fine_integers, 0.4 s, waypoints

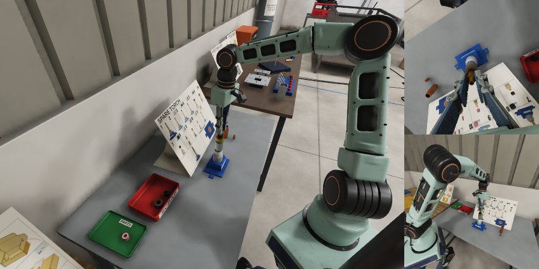R 490 84 226, 0 0 -100, -40 92 0, 17. Base. Camera -54 491 721, 68 -40 -62, -49 -87 3
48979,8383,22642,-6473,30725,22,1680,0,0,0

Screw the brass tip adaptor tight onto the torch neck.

48953,8353,22132,-6394,30682,-47,866,12,10,-4
